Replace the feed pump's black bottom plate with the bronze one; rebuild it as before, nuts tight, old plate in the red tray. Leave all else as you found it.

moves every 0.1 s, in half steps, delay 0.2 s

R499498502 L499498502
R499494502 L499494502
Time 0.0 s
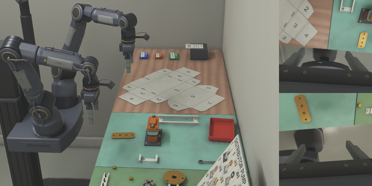C526 R444721646500600500491500400110e368644650 L483700728500600500491500400110e423645779

R499484502e500484500 L499484502e500486500
R497470503e500468500 L496470502e500468500
R496456502e500458500 L496456502e500458500
R497446500e497458500 L499448502e500458500
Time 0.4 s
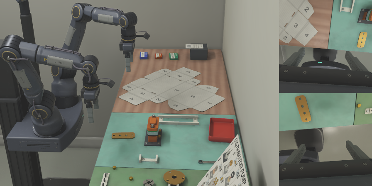C526 R444718646500600500491500400110e368641650 L483697728500600500491500400110e423642779

R499446502e498458499 L499446502e501458498
R499456502e500458500 L499456502e500458500
R499460502e502458501 L499460502e500458500
R499456502e500458500 L499458502e500458500
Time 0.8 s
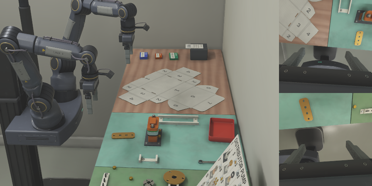C526 R444707646500600500491500400110e368632650 L483686728500600500491500400110e423633779

R499456502e500458500 L496456502e500458500
R499460502e500460500 L496458502e500460500
R499458502e500460500 L499458502e500460500
R497460503e500460500 L499460502e500460500
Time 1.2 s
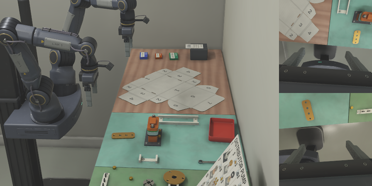C526 R444698646500600500491500400110e368623650 L482677728500600500491500400110e423624779

R497464500e500458500 L499464502e500458500
R497476500e503462500 L497476503e500462503
hold
hold
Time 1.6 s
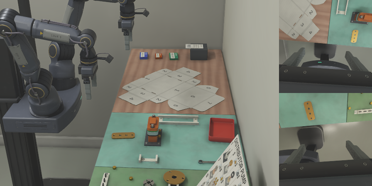C526 R444691646500600500491500400110e368614650 L483670728500600500491500400110e423615779

hold
L497496500
hold
B500499501
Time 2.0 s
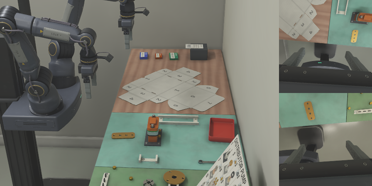C526 R444691646500600500491500400110e368614650 L483670728500600500491500400110e423615779

B501495508
B502488520
B503479534
B504471546
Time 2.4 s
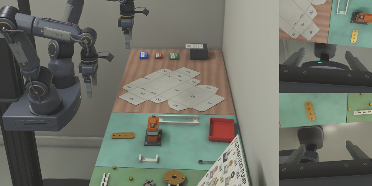C526 R447691646500600500493500400110e371614648 L483670729500600500493500400110e422615778

B505464558
B506459566
B507456572
B508453576
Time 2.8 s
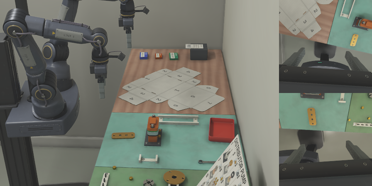C526 R460691645500600500509500400110e385614634 L483670732500600500510500400110e415615771

B508453576
B508455574
B508459568
B507462562
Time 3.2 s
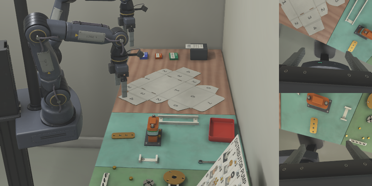C526 R480691646500600500531500405110e409614620 L482670736500600500531500405110e407615760

B505467553
B503475540
B502484527
B501492514
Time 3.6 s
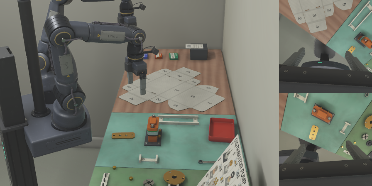C526 R493692650500600500546500411110e427614613 L481670739500600500546500411110e403615751

hold
hold
hold
R498498499
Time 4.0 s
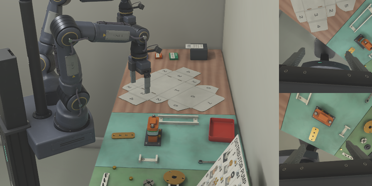C526 R495691652500600500548500412110e430614613 L480670741500600500548500412110e403615750

hold
hold
R506508512498542499460
R516520525497586500460
